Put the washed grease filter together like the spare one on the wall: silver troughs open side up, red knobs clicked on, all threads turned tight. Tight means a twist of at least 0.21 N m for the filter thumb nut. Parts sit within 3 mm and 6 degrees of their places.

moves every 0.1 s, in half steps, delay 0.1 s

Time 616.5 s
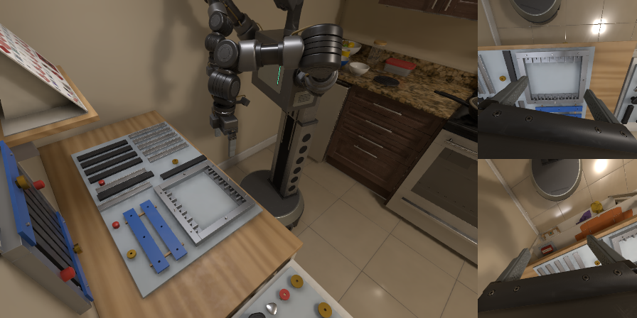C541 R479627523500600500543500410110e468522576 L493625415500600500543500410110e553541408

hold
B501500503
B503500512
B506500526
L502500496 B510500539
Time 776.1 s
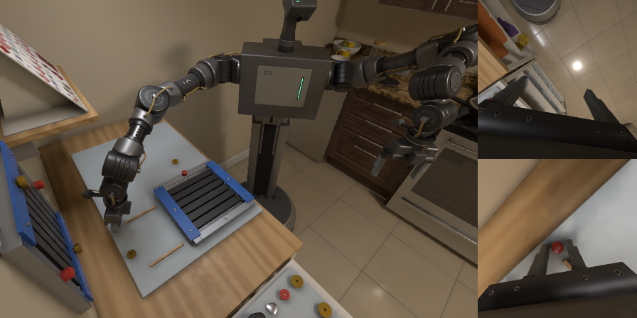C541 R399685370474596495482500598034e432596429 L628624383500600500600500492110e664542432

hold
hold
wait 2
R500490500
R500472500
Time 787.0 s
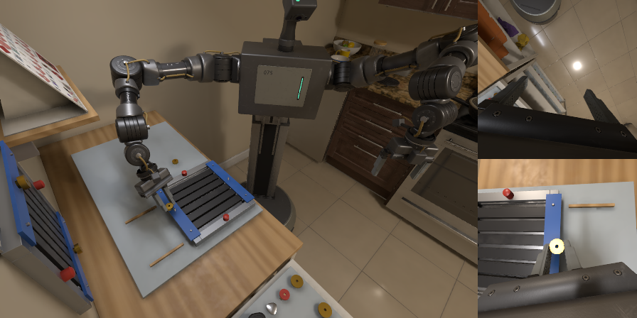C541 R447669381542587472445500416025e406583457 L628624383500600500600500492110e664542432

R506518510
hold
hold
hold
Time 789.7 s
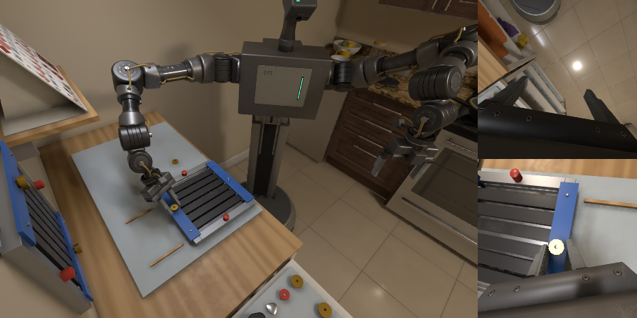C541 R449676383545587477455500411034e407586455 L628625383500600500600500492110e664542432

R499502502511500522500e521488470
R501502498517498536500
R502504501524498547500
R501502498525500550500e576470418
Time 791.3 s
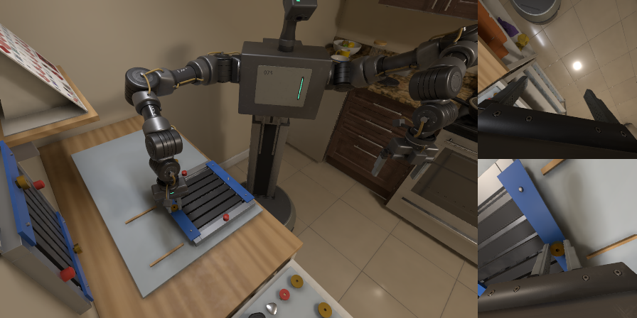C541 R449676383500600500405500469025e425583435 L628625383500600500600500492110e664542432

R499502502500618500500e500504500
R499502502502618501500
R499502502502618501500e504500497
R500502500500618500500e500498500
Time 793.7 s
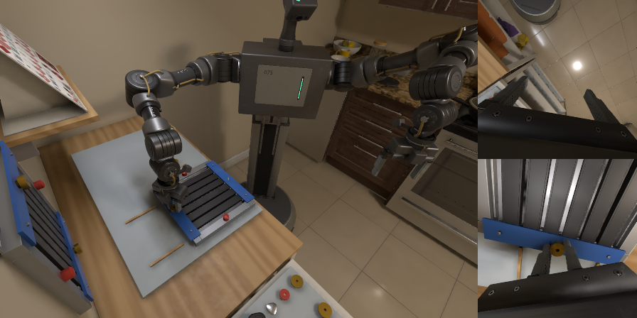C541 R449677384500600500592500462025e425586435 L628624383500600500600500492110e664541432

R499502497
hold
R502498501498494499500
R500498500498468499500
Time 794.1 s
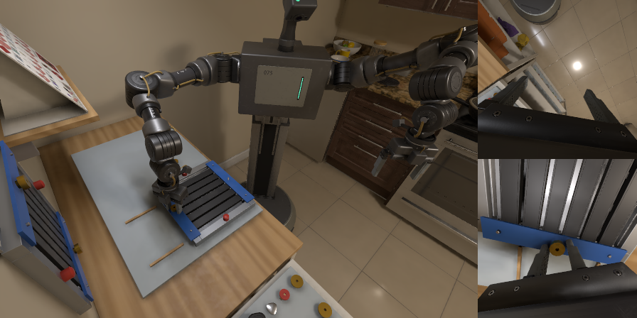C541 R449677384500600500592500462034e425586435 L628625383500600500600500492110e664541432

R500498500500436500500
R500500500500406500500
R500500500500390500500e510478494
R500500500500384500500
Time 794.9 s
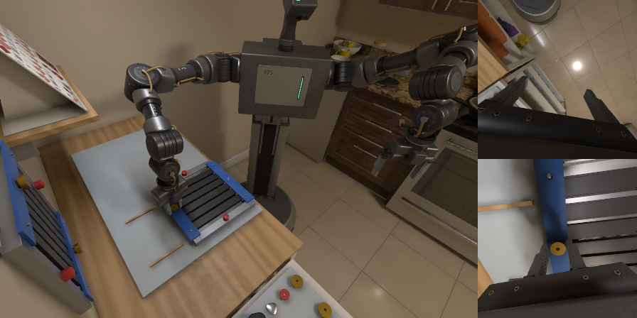C541 R449676384500600500560500580034e426580434 L628625383500600500600500492110e664541432

R501500498500382500500e504500497
R502500501500382500500
R502500501500382500500e500502500
R500498500500380500500e500500500
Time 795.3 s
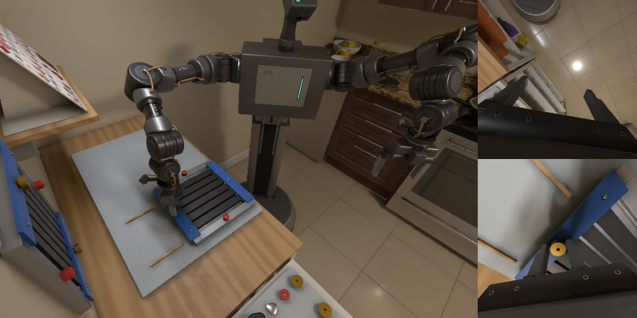C541 R449677384500600500482500598034e427579434 L628625383500600500600500492110e664542432

R500500500500382500500e497506501
R499500502500380500500
R499500502500382500500e499494502
R500500500500382500500e500500500
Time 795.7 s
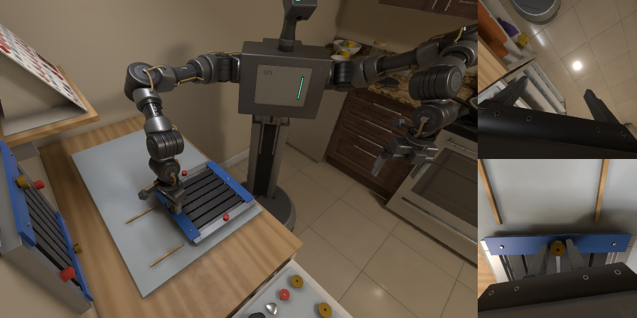C541 R449677384500600500415500553034e427579434 L628624383500600500600500492110e664541432

R500500500500382500500
R500500500500380500500e500500500
R500498500500380500500
R500500500500380500500e496504503
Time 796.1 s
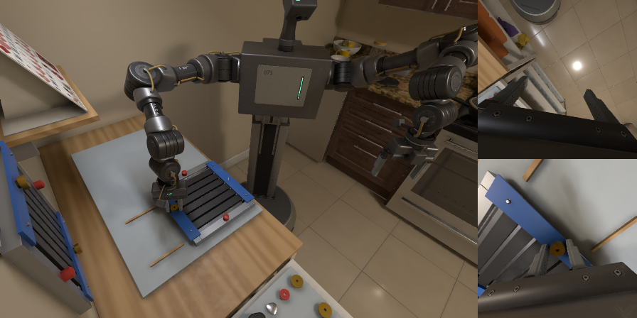C541 R449677384500600500404500473034e427579433 L628625383500600500600500492110e664541432

R500498500500382500500
R499502502500382500500e497508501
R500500500501382498500
R500502500501382498500e497508501
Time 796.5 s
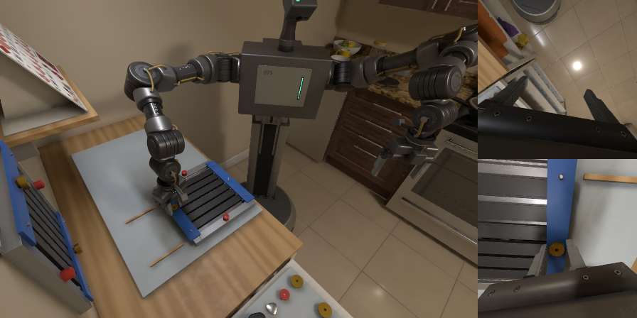C541 R449677384500600500454500411034e427579433 L628624383500600500600500492110e664541432

R500498500500384500500
R500500500500402500500
R500498500500426500486
R502500501500458500500
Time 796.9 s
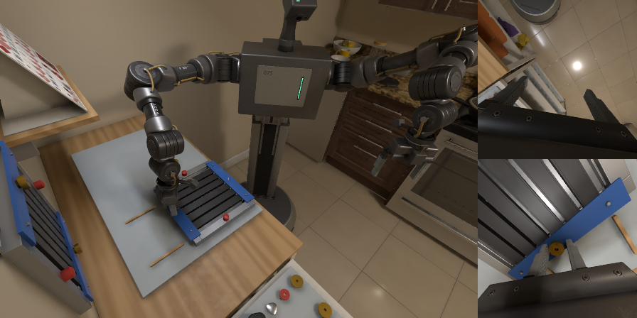C541 R449677383500600500527500404034e427578433 L628624383500600500600500492110e664542432

hold
hold
R501498498500506500500
R501498498498532499493
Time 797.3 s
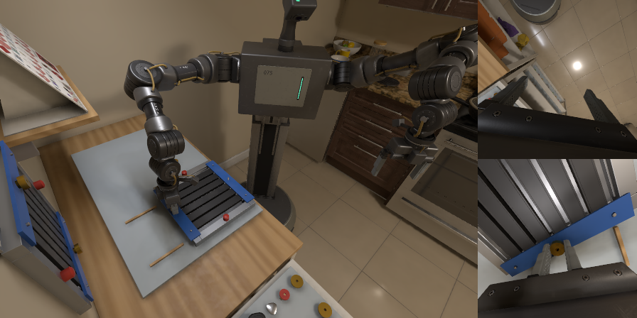C541 R449677384500600500538500408025e428577433 L628624383500600500600500492110e664542432

R501500498498566499504
R501500498500596500500
R501500498500612500500
R501500498500622500500
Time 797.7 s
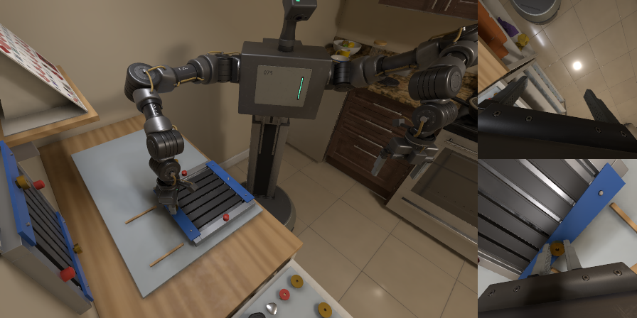C541 R449677384500600500500500400025e427580434 L628624383500600500600500492110e664542432

R501500498500624500500
R501500498499622502500
R501500498499622502500e494512503
R499500497500624500500e500498500
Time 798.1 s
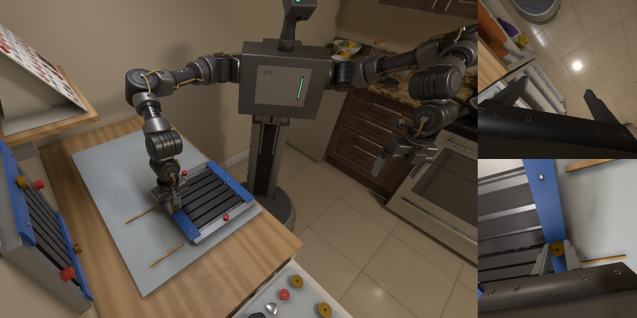C541 R449677384500600500419500441025e425584434 L628624383500600500600500492110e664542432

R499500497499624502500
R499500497499622502500e500500500
R499500497499622502500
R499500497499624502500e500498500
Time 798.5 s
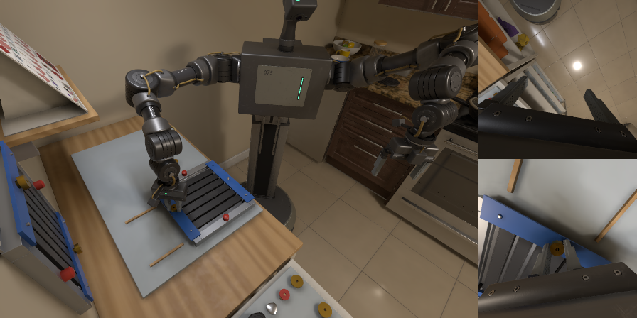C541 R449677384500600500403500522025e425585435 L628624383500600500600500492110e664542432

R499500497499622502500e500496500
R499500497499622502500
R499500497499624502500e500498500
R499500497500624500500
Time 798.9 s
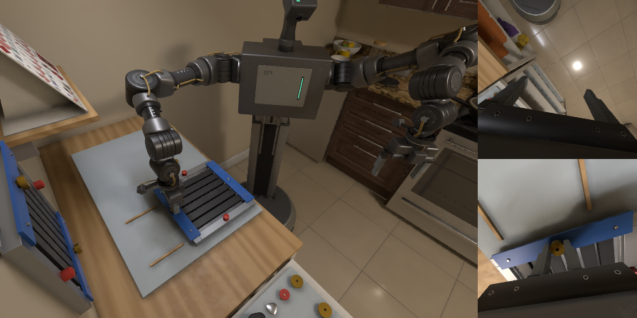C541 R449677384500600500452500588025e425586435 L628624383500600500600500492110e664542432

R499500497500622500500e500494500
R499500497499622502500
R499500497499622502500e504496497
R499500497500622500500e500496500
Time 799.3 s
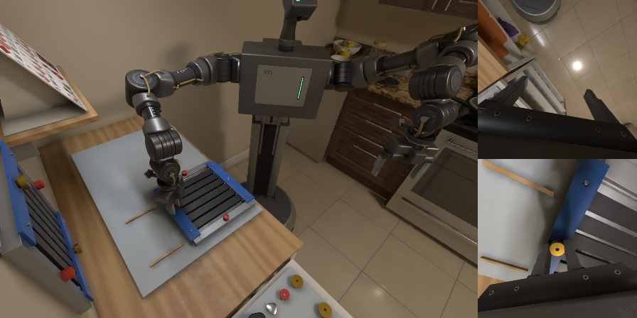C541 R449677384500600500535500594025e425585435 L628624383500600500600500492110e664541432

R499500497500622500500
R499500497500622500500e500500500
R499500497500624500500
R499500497500624500500e500494500
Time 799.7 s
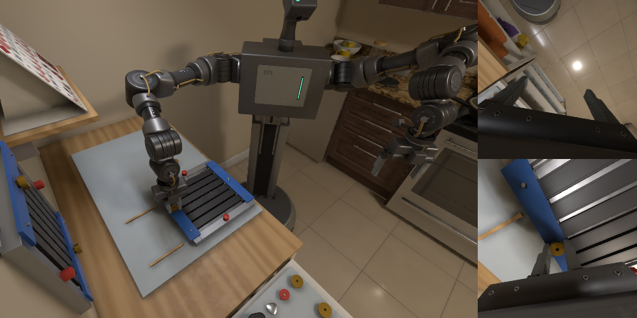C541 R449677384500600500593500536025e425586435 L628624383500600500600500492110e664542432

R499500497500620500500
R501500498499602502500
R501500498500578500500e500506500
R501500498500544500500
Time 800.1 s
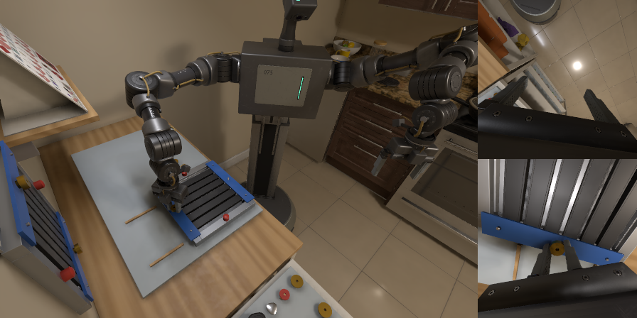C541 R449677384500600500593500462025e425587435 L628624383500600500600500492110e664541432

hold
R501500498500504500500
hold
hold
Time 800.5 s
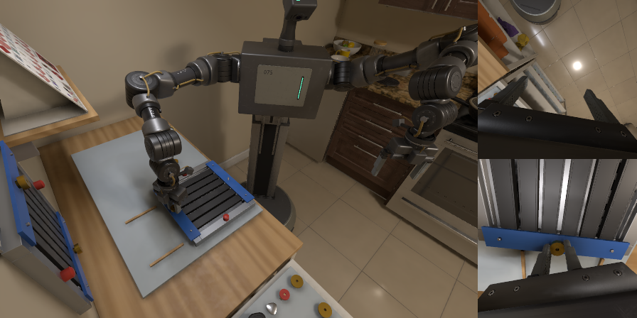C541 R449677384500600500587500450025e425586435 L628624383500600500600500492110e664541432

R501500498500500500510
R501500498500500500509
hold
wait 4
R499500502
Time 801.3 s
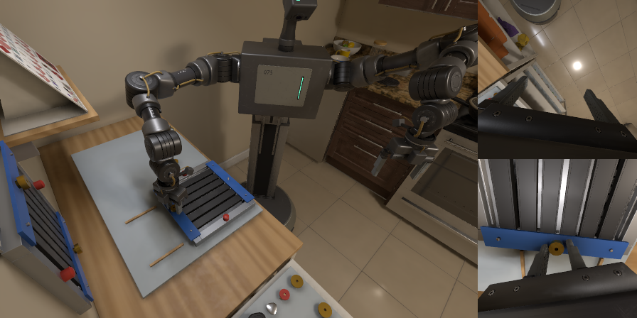C541 R450677383500600500587500450034e425586435 L628625383500600500600500492110e664541432

R499500502500482500500
R499500502500452500500
R500498500500420500500
R500498500500398500500
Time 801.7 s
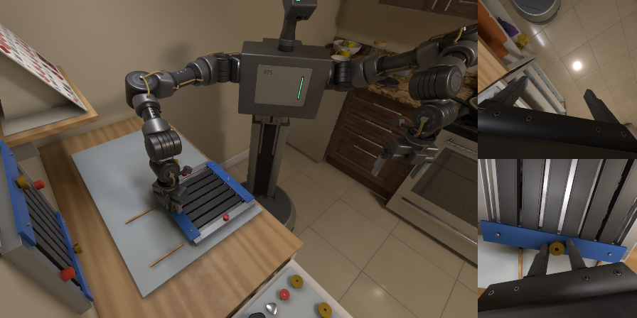C541 R449677384500600500593500463034e425586434 L628624383500600500600500492110e664541432

R500498500498386499500e505476498
R500500500500382500500
R500500500500382500500
R500500500500380500500
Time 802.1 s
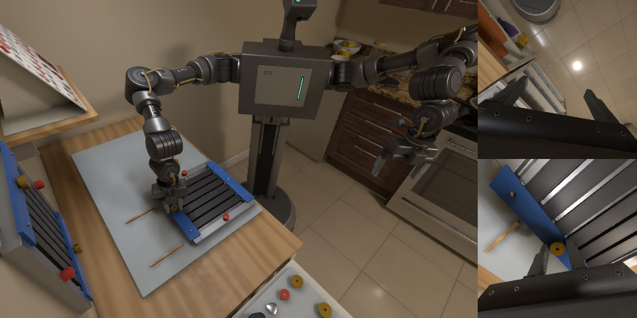C541 R449677384500600500593500537034e426582434 L628625383500600500600500492110e664542432

R500500500500382500500
R500498500500382500500
R500498500500382500500e499494502
R499498502500382500500e496502503
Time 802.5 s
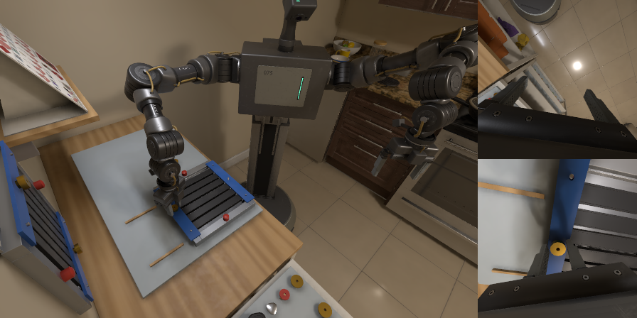C541 R449677383500600500535500594034e427579433 L628624383500600500600500492110e664542432

R499502502500382500500
R500500500500382500500e496502503
R502500501500380500500
R502500501500382500500e496502503
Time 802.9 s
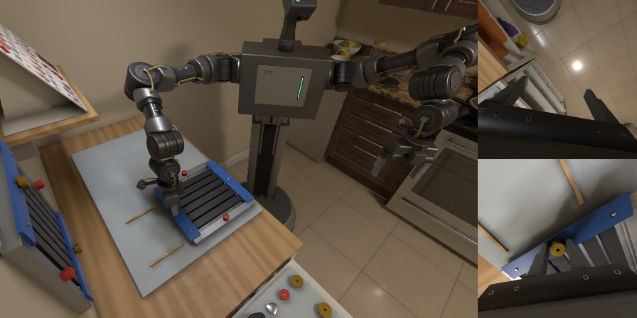C541 R449677384500600500464500593034e427579434 L628624383500600500600500492110e664542432

R500500500500382500500
R500500500500382500500e496502503
R500498500500382500500
R500500500500382500500e496502503
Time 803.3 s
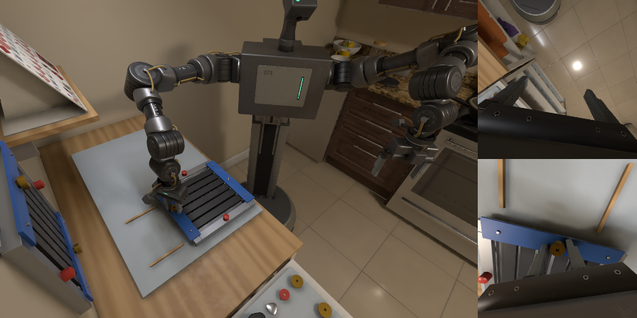C541 R449677384500600500404500527034e427579434 L628624383500600500600500492110e664541432

R500500500500382500500
R500500500500380500500e497508501
R500498500500382500500
R499500502500380500500e500502500
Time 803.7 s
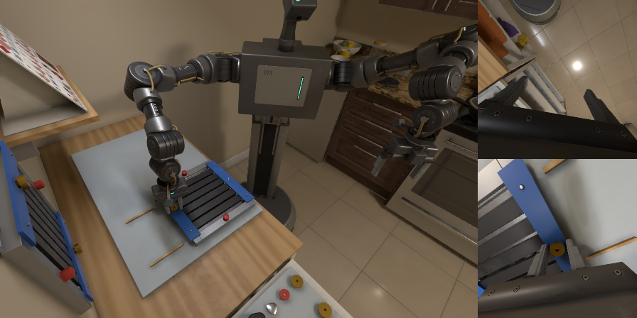C541 R449677383500600500415500447034e427579434 L628624383500600500600500492110e664541432

R500500500500382500500
R500500500500382500500e501506498
R500498500500394500500
R499500502501412498500
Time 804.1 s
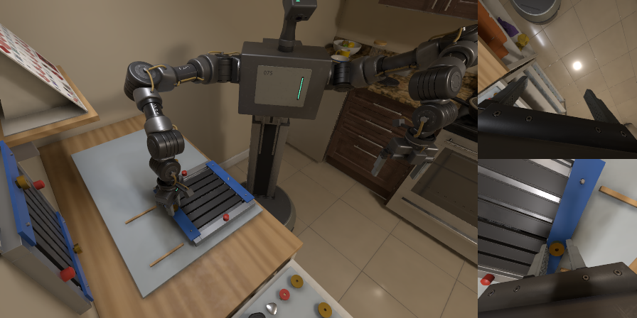C541 R449677383500600500481500402034e427579434 L628624383500600500600500492110e664542432

R500500500500440500486
R501500498500472500500
R500500500
hold
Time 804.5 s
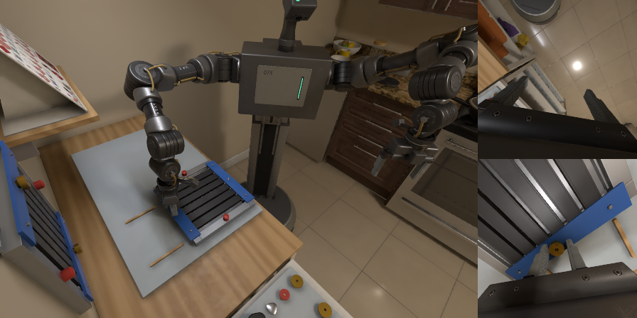C541 R449677383500600500526500403029e427578433 L628624383500600500600500492110e664542432

R501500498500500500500
hold
R501500498500518500493
R501500498500548500504
R501500498500580500500
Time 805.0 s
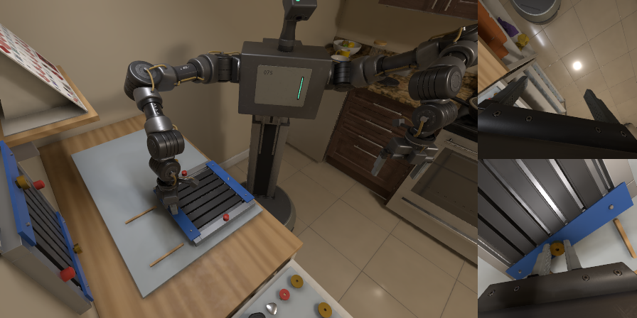C541 R449677384500600500523500403025e428578433 L628624383500600500600500492110e664542432

R501500498500604500500
R501500498500616500500
R501500498500622500500
R501500498500620500500
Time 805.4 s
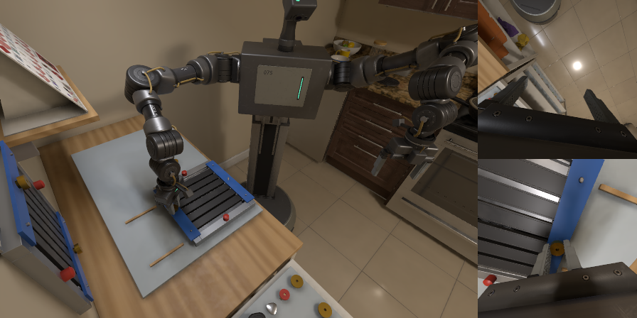C541 R449677384500600500459500409025e426582434 L628624383500600500600500492110e664542432

R501500498500622500500
R501500498500622500500e500502500
R499500497499620502500
R499500497499620502500e500494500
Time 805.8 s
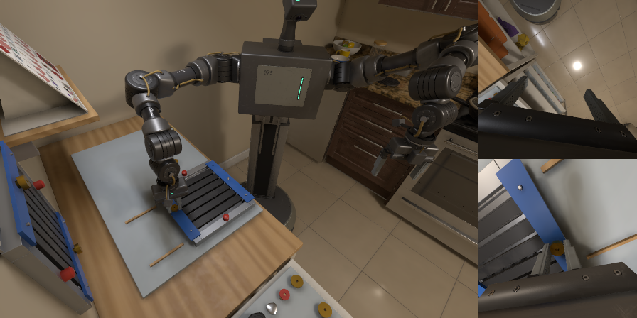C541 R449677384500600500405500469025e425585435 L628624383500600500600500492110e664542432

R499500497500622500500
R499500497500622500500e500498500
R499500497499622502500e500496500
R499500497499620502500
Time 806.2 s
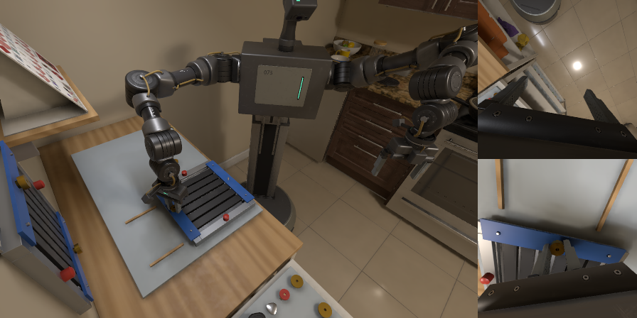C541 R449677384501600500413500549025e425586435 L628624383500600500600500492110e664542432

R499500497500620500500e500498500
R499500497500622500500
R499500497500622500500e504494497
R499500497500620500500
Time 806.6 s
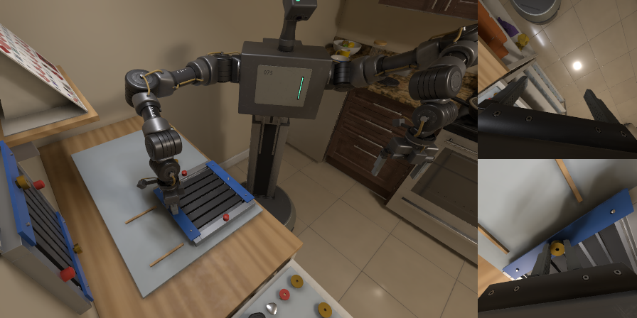C541 R449677384500600500478500598025e425586435 L628624383500600500600500492110e664541432

R499500497500620500500e500498500
R499500497500620500500e500498500
R499500497500620500500
R499500497500622500500e500498500
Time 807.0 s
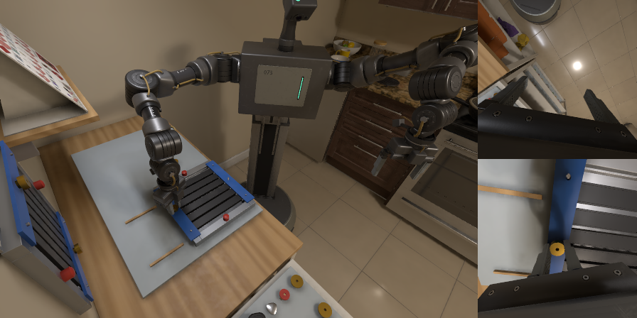C541 R449677384500600500556500583025e425585435 L628625383500600500600500492110e664542432

R499500497500622500500
R499500497500622500500e504494497
R501500498500622500500
R501500498500610500500e500500500
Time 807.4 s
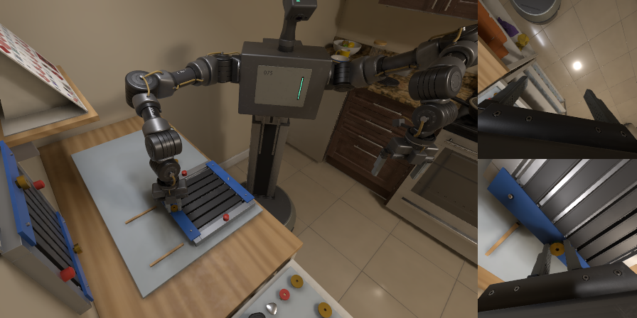C541 R449677384500600500599500513025e425586435 L628624383500600500600500492110e664541432

R501500498500590500500
R501500498500560500500
R501500498500530500500
hold
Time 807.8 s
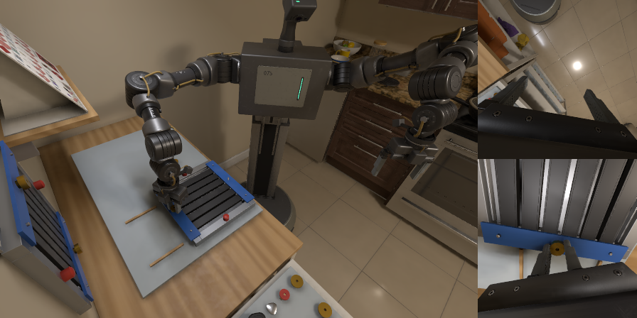C541 R449677384500600500590500456025e424587435 L628624383500600500600500492110e664542432

hold
R501500498500500500510
R501500498500500500509
hold
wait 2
